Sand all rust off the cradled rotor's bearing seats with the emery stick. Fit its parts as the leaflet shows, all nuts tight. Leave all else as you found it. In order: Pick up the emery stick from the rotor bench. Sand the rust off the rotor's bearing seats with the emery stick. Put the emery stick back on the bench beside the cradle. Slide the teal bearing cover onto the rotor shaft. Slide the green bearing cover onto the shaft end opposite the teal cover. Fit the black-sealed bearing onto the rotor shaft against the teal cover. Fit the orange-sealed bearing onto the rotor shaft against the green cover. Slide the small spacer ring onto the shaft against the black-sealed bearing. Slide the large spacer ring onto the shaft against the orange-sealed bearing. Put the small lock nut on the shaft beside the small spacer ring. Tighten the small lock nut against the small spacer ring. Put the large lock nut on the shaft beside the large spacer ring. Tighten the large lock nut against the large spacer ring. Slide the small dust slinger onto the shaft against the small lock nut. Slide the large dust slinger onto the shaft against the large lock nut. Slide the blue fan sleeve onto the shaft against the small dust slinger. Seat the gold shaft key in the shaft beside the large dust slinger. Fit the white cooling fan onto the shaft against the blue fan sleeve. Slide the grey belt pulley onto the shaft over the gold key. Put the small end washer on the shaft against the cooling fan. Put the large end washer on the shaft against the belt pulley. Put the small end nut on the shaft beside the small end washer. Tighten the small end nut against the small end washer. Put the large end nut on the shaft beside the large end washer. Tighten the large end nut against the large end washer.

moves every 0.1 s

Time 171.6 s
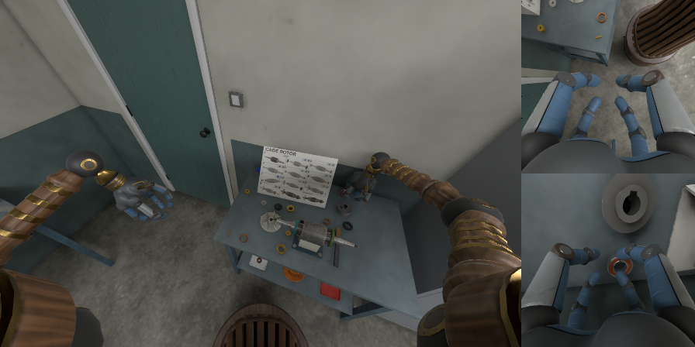C546 R638716411491600501462496593050t500465679i535500679m500535679r465500679e641610312 L400656345542591500554475420048t500533679i533500679m500466679r467500679e336613248 E500546

R498514499
R500508497
R506502493
R511500488
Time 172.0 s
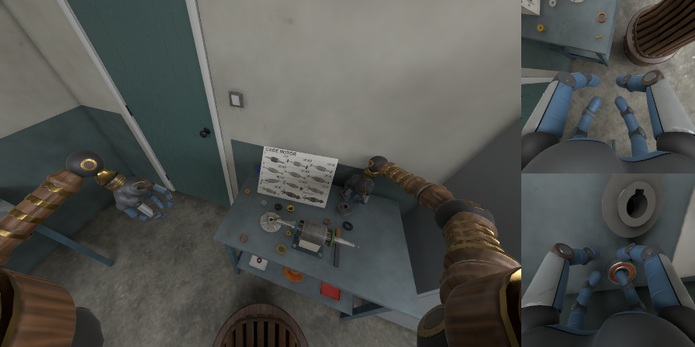C546 R638721410491600501462496593050t500465679i535500679m500535679r465500679e640612312 L400656345543590500554475420048t500533679i533500679m500466679r467500679e336612247 E500546

R514499486
R514499486
R515499486
R514499486m499499500
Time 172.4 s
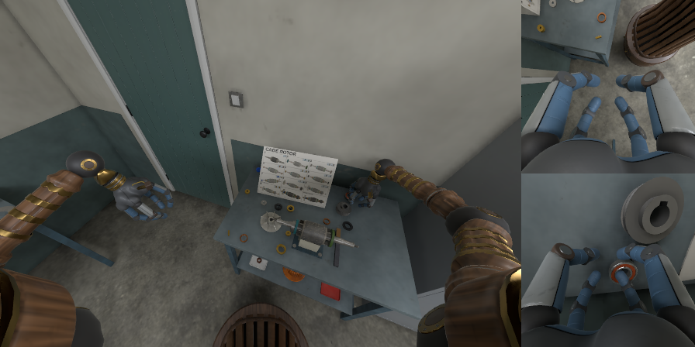C546 R644721404491600501462496593050t500465679i535500679m500536679r465500679e644613306 L400656345543590500554475420048t500533679i533500679m500466679r467500679e336613248 E500546

R514499486
R514499486e506497494
R514499486
R513499487m500498500
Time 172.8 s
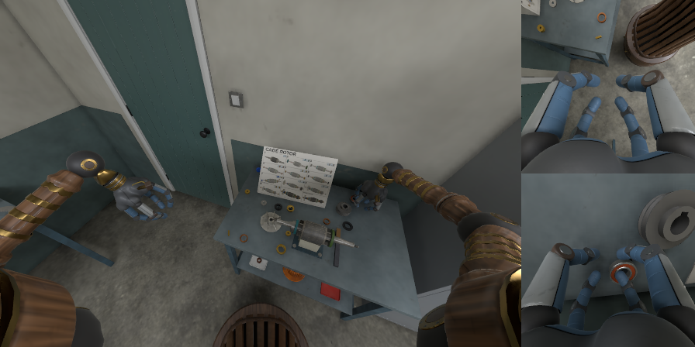C546 R650721399491600501462496593050t500465679i535500679m500535679r465500679e648612301 L400656345543590500554475420048t500533679i533500679m500466679r467500679e336613248 E500546

R508498491m500498499
R503496497
R500490499
R499486500t500497500i502500500m500503500r497500500
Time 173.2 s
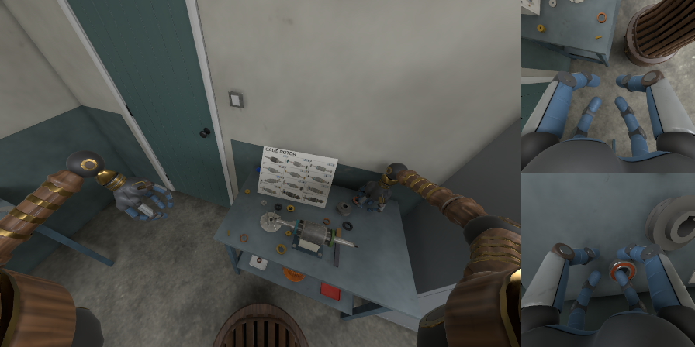C546 R652719397491600501462496593048t500465679i535500679m500533678r465500679e650611299 L400656345543591500554475420048t500533679i533500679m500466679r467500679e336613248 E500546

R496488505500499498500t500492500i508500500m500509501r492500500
R493493510500498497500t500490500i511500500m500512501r489500500
R492495513499497496500t500492500r492500500
R493496513499497496500m500505500
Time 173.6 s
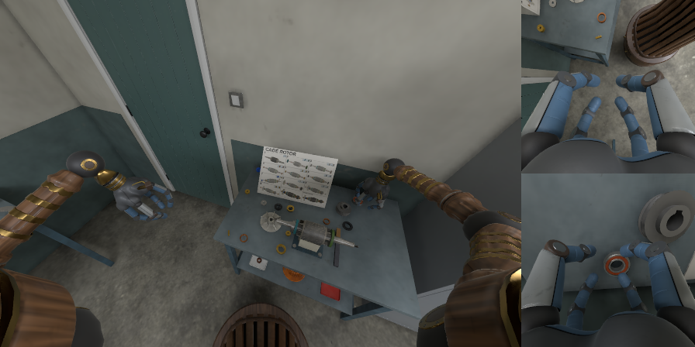C546 R651716400494600501460497592066t500457679i543500679m500543679r457500679e648609303 L400656345542591500554475420048t500533679i533500679m500466679r467500679e336613248 E500546

R492496513500498496500
R493496512500498496500
R496497507
L500499498
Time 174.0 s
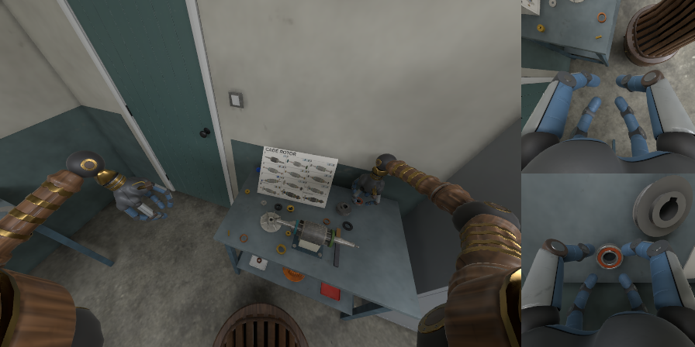C546 R648715406500600500457500590072t500454679i546500679m500546679r455500679e645608308 L400656345543591500554475420048t500533679i533500679m500466679r467500679e336613248 E500546

hold
R500499498
hold
hold
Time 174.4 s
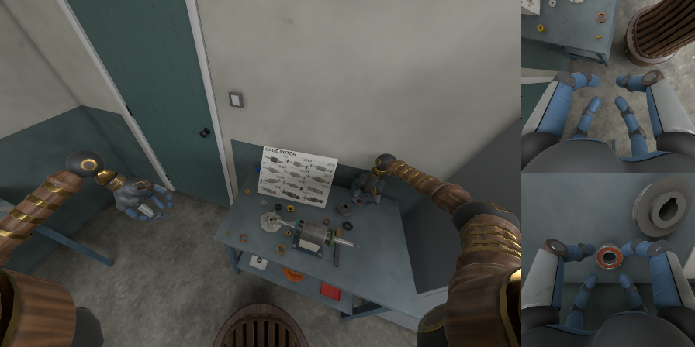C546 R648715406500600500457500590072t500454679i546500679m500546679r455500679e645608308 L400656345543591500554475420048t500533679i533500679m500466679r467500679e336613248 E500546

hold
R499512500e492505506
R498524500e487511510
R498521499
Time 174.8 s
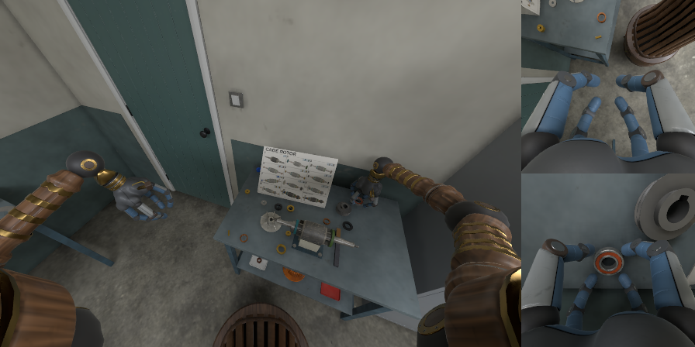C546 R648720406500600500457500590072t500454679i546500679m500546679r455500679e643610309 L400656345543591501554475420048t500533679i533500679m500466679r467500679e336613248 E500546

R499509500
hold
R500499498
Rt500503500i497500500m500497500r503500500
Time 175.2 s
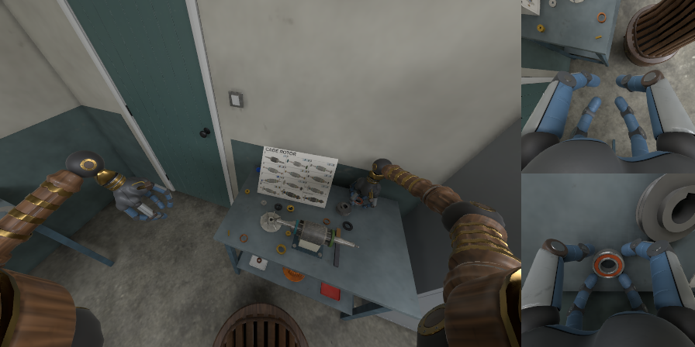C546 R648723406500600500457500590072t500454679i546500679m500546679r455500679e642611310 L400656345543591500554475420048t500533679i533500679m500466679r467500679e336612248 E500546

Rt500509500i492500500m500491500r508500500
Rt500506500i495500500m500495500r505500500
Rt500505498i492500498m500492497r508500498
Rt500509496i486500495m500485494r514500495
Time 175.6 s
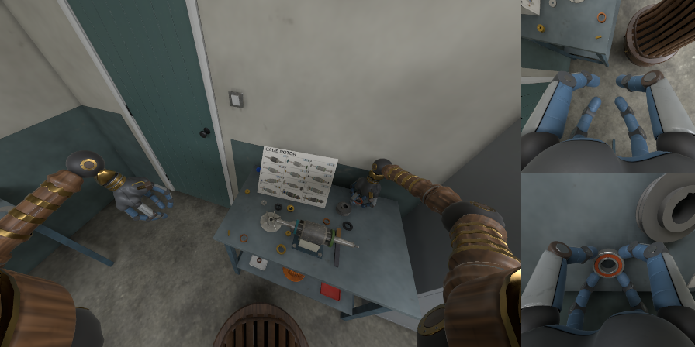C546 R648723406500600500457500590058t500461678i539500678m500539678r461500678e642611310 L400656345543590500554475420048t500533679i533500679m500466679r467500679e336612248 E500546

Rt500515493i478500490m500477490r522500490
Rt500515494i479500491
R500496499
R500494499
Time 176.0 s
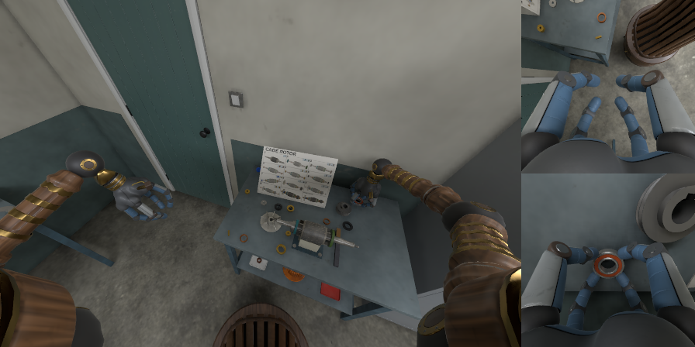C546 R648722406500600500457500590055t500463678i538500678m500537678r463500678e642611310 L400656345543591500554475420048t500533679i533500679m500466679r467500679e336612248 E500546

R500491499
R500488499
R500484499
R499484499
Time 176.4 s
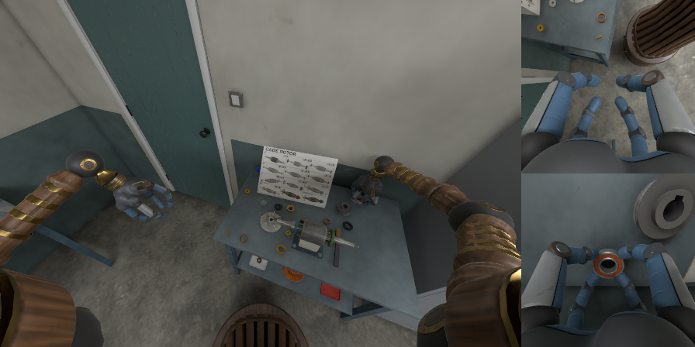C546 R648717406500600500457500590055t500463678i538500678m500537678r463500678e644609308 L400656345543591500554475420048t500533679i533500679m500466679r467500679e336612247 E500546

R500489499
hold
hold
hold
R495491497500500502500
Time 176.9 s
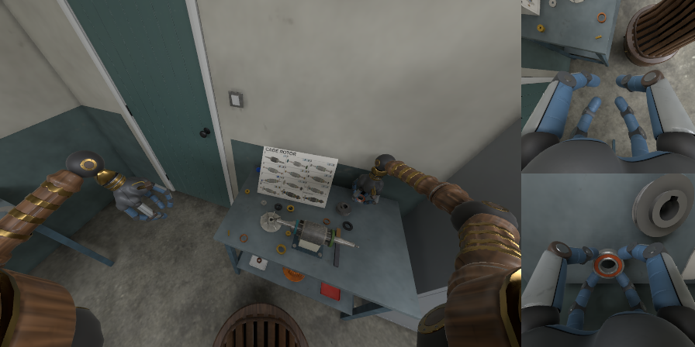C546 R648716406500600500457500590055t500463678i538500678m500537678r463500678e645608308 L400656345543591500554475420048t500533679i533500679m500466679r467500679e336612248 E500546

R489484495500500505500
R479479491500501510500e508496491
R467478487500502515500e509499487
R463480485500502517500e508505485
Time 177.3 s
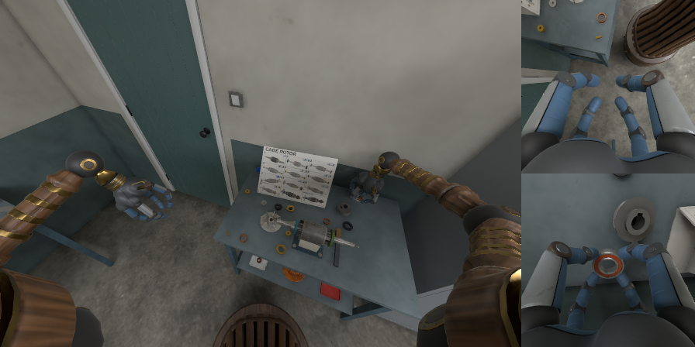C546 R640709403490599500458496591055t500463678i537500678m500537678r463500678e649606303 L400656345543590500554475420048t500533679i533500679m500466679r467500679e336612247 E500546

R462483485499501518500e504511486
R461485485499501519500e502514488
R461485486499502519500e501515488
R460486485498502519500i480499491m502479491e499517488
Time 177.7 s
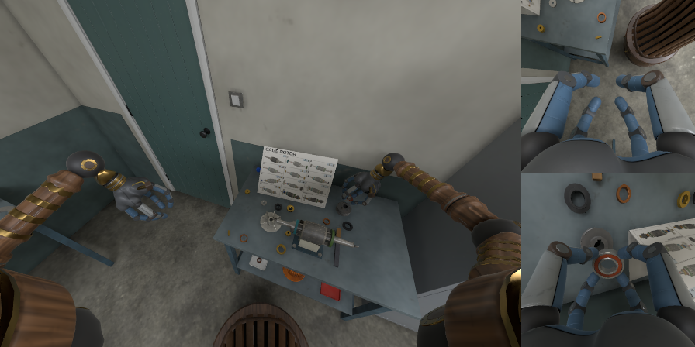C546 R623702397464593500463486592055t500463678i537500678m499537678r463500678e652611295 L400656345543590500554475420048t500533679i533500679m500466679r467500679e336613248 E500546

R459486485499502519500e498519488
R458485485499501519500
R458484485499501518500
R456485485499501518500
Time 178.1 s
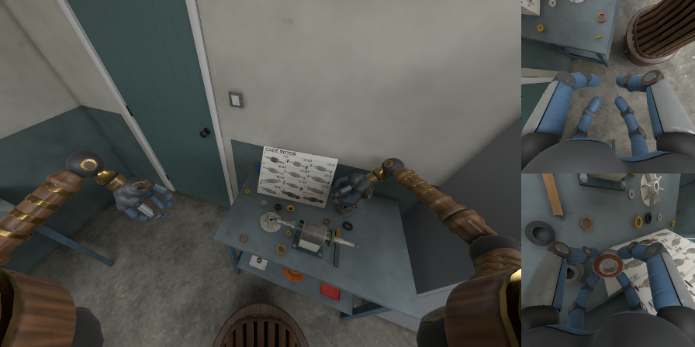C546 R602695390439579499471478593055t500463678i538500678m500537678r463500678e651620288 L400656345543591500554475420048t500533679i533500679m500466679r467500679e336613248 E500546

R456485485499501519500e492524488
R456485485499501519500e491524488
R458486485499501518500e489526487
R463490483500501518500e486529485
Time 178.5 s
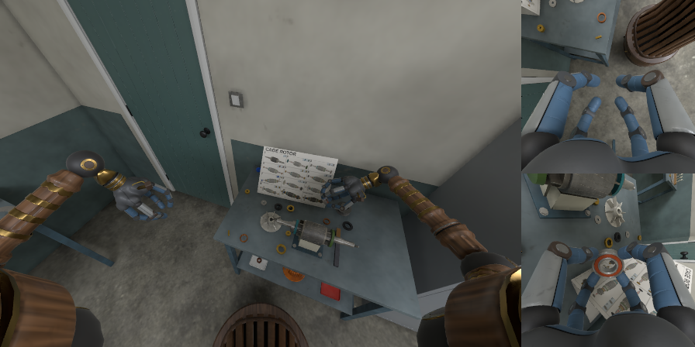C546 R582688384420560499479473594055t500463678i538500678m500537678r463500678e648630281 L400656345543590500554475420048t500533679i533500679m500466679r467500679e336613248 E500546

R470494482500501518500e485529484
R480499484499500515500
R489501488500500510500
R496501493500500505500
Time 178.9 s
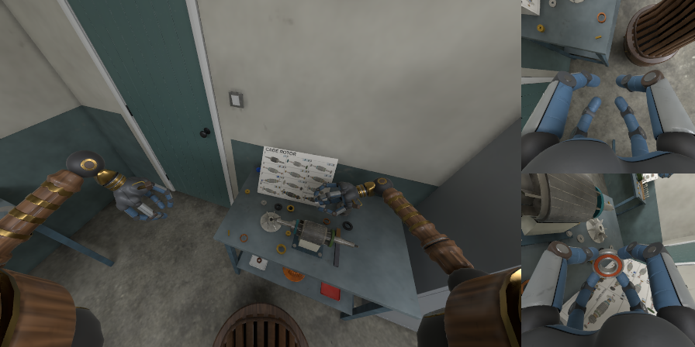C546 R572686378409542500486470594055t500463678i538500678m500537678r463500678e643641275 L400656345543590500554475420048t500533679i533500679m500466679r467500679e336613248 E500546

hold
hold
hold
B500500496
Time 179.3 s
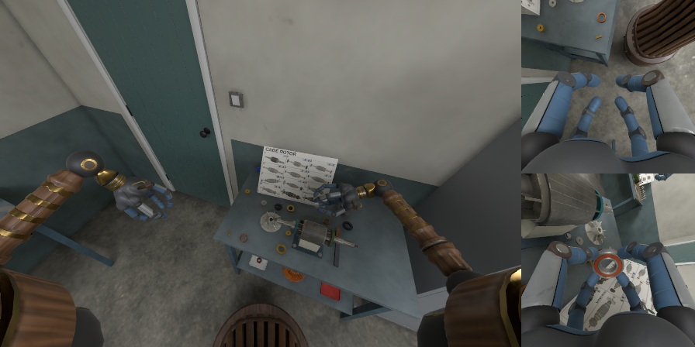C546 R572686377409541500486470594055t500463678i538500678m500537678r463500678e643641274 L400656345543590500554475420048t500533679i533500679m500466679r467500679e336613248 E500546

B500500484
B500500467
B500501452
B500501441
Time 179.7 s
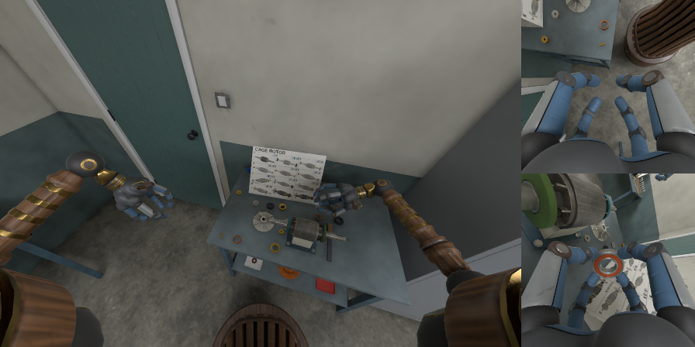C546 R572686377409541500486470594055t500463678i538500678m500537678r463500678e643641274 L400656345543590501554475420048t500533679i533500679m500466679r467500679e337613248 E500546

R501499499 B500500436
B500500436
B499501440
B499501449
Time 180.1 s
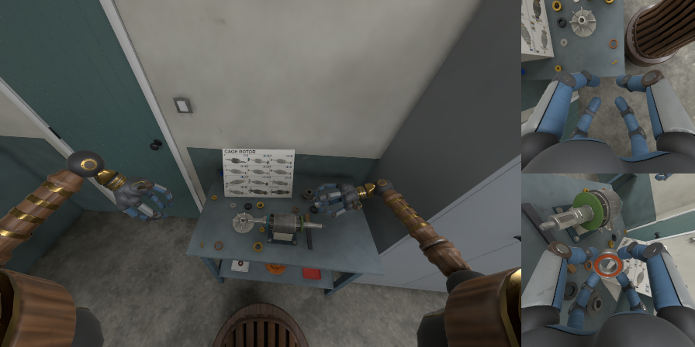C546 R572687377409541500486470594055t500463678i538500678m500537678r463500678e642641274 L400656345542591500554475420048t500533679i533500679m500466679r467500679e336612248 E500546

B500500464
B500500481
hold
hold
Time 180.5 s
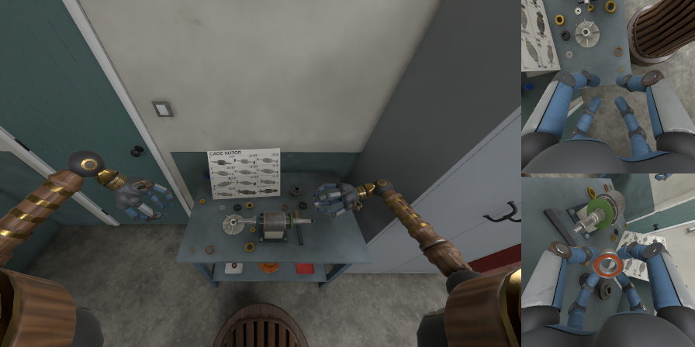C546 R572687377409541500487470594055t500463678i538500678m500537678r463500678e642641274 L400656345542591500554475420048t500533679i533500679m500466679r467500679e336612248 E500546

hold
hold
hold
R500499490500500504500
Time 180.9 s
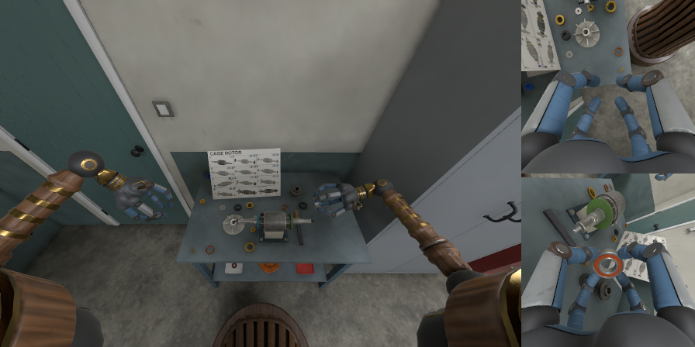C546 R572686377409541500486470594055t500463678i538500678m500537678r463500678e643641274 L400656345543590500554475420048t500533679i533500679m500466679r467500679e336613248 E500546

R499499480500500508500
R499502472500499512500
R500507468500498514500i480498491m501480492r520501491e486520479
R503516471499499515500e483521485
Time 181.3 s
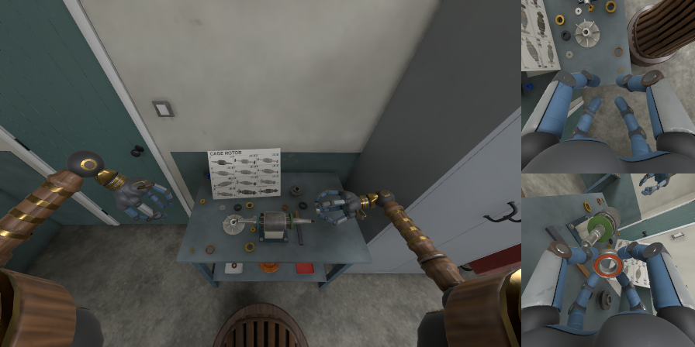C546 R571687367403526499490469594055t500463678i538500678m500537678r463500678e638649265 L400656345543590501554475420048t500533679i533500679m500466679r467500679e336613248 E500546

R506524477499500516500e480520494
R506527482499500516500e479518502
R504524485499500514500e481515506
R500516490500499509500
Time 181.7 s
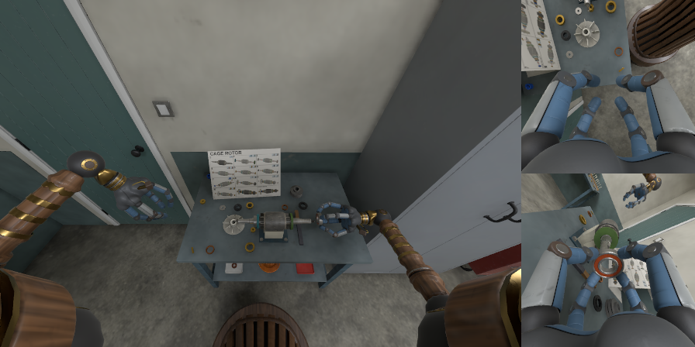C546 R574696359400506500498469595055t500463678i538499678m500537678r463500678e630658263 L400656346543590500554475420048t500533679i533500679m500466679r467500679e336613248 E500546

R497508495500499504500
R498502497
hold
hold
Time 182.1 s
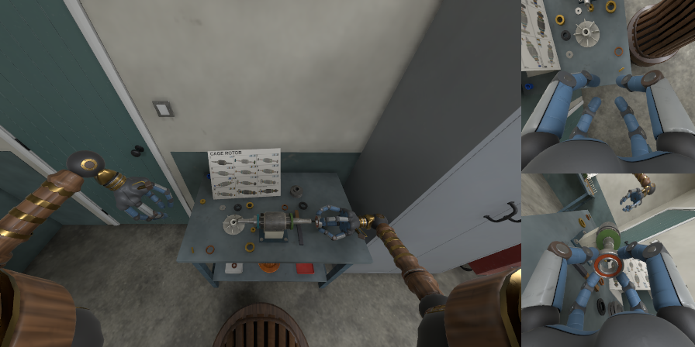C546 R573699357400500499499469595055t500463678i538499678m500537678r463500678e628659263 L400656345543590500554475420048t500533679i533500679m500466679r467500679e337613248 E500546

hold
hold
hold
R484499500
R468499500
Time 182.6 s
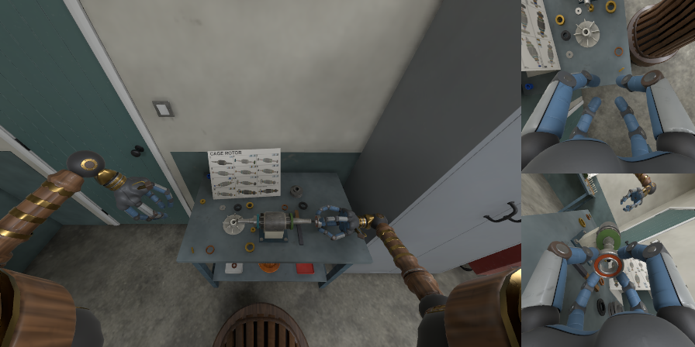C546 R571699358400500499499469595055t500463678i538499678m500537678r463500678e627659263 L400656345543591500554475420048t500533679i533500679m500466679r467500679e336613248 E500546

R461499499e488510494
R464499499e490508495
R475499499e492506497
R487499499e495503499
